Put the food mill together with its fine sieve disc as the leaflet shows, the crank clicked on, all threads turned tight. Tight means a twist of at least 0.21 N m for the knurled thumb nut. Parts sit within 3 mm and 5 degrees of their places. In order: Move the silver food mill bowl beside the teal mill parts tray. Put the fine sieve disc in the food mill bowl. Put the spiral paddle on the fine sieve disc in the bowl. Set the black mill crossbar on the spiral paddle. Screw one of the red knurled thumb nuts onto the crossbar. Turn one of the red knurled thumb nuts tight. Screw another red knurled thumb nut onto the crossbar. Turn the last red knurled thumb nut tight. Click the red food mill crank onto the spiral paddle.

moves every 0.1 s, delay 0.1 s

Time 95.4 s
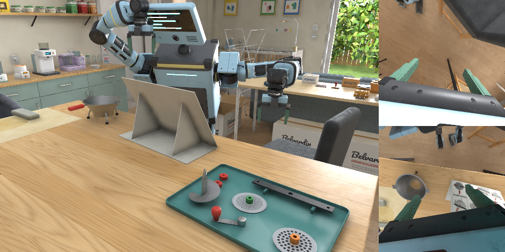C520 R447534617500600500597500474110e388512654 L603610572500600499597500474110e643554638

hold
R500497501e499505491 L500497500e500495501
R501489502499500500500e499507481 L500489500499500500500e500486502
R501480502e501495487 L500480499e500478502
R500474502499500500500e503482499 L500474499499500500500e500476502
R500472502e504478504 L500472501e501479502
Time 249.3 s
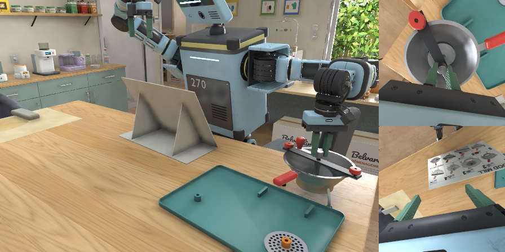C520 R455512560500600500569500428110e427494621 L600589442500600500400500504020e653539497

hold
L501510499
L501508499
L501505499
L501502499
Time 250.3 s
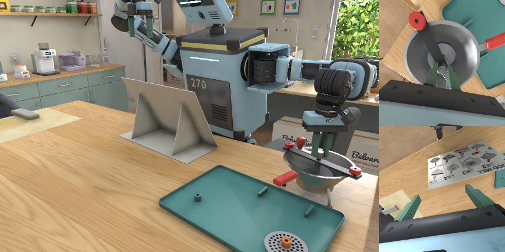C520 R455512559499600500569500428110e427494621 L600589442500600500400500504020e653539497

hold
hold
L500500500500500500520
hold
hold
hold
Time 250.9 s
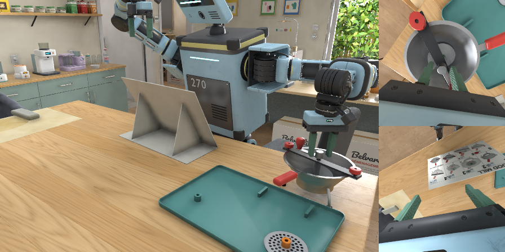C520 R455512559499600500569500428110e427494621 L600589442500600500400500504040e653539497

hold
L500498500
L500494500
L499484500
L499473500500500500511
L499463503
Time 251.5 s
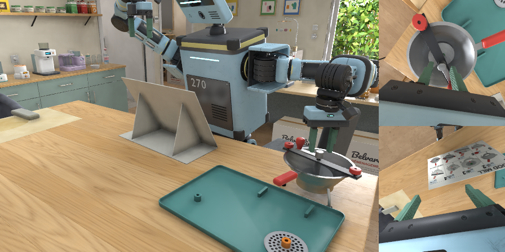C520 R455512559499600500569500428110e427494621 L600584442500600500400500504040e653539497

L497457507500500500525
L495462512
L493471516500500500525e499493499
L492479521e502486505
L491482525501500500522e503485507
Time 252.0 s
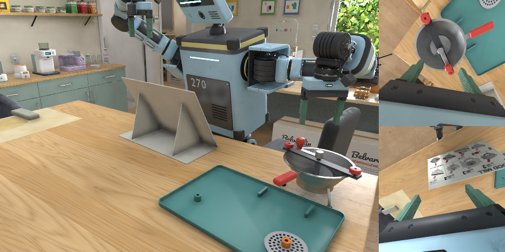C520 R455512559499600500569500428110e427494621 L597565448500600500400500504090e652537495

L490485526e503486507
L490487526500500500505e503485508
L491490522e502485508
L493493516e501487507
L496496510e501490505
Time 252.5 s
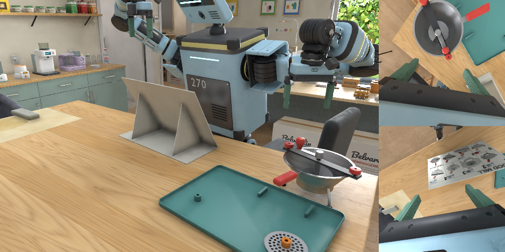C520 R455512559500600500569500428110e427494621 L592558461500600500400500504110e654529499

L498497504e501493504
L500499501
hold
hold
hold
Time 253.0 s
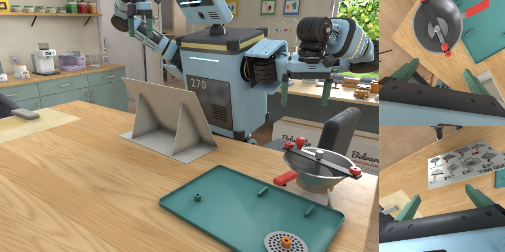C520 R455512559499600500569500428110e427494621 L592557463500600500400500504110e654525501

hold
hold
hold
hold
hold
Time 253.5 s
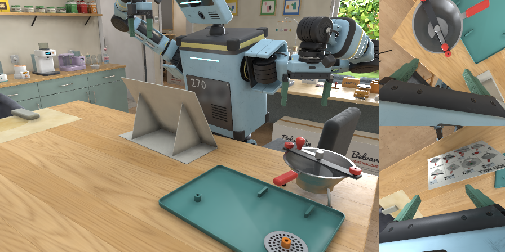C520 R455512559500600500569500428110e427494621 L592557463500600500400500504110e654526501

hold
hold
hold
hold
hold
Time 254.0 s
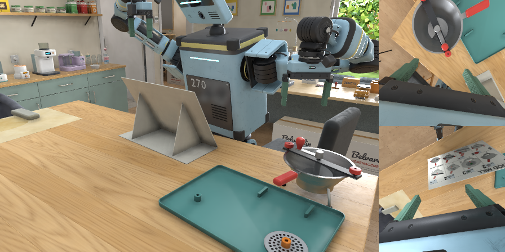C520 R455512559500600500569500428110e427494621 L592557463500600500400500504110e654526501

done
